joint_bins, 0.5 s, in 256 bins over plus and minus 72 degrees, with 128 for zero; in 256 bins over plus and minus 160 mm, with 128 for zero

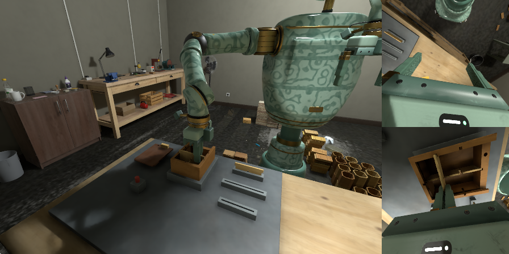R joints 92 73 -117 84 113 -72 -35, 413 -515 950, 1 1 -100, -91 42 -1, 3. L joints 115 7 -96 102 -100 100 -118, 346 -39 1187, 0 0 -100, 0 100 0, 110. Torso joints 428. Base. Camera 887 -514 1274, -91 -5 -41, -5 100 -1

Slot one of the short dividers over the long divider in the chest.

129 130 128 131 127 127 128 0 128 128 128 129 128 128 128 255 128 128 128 128
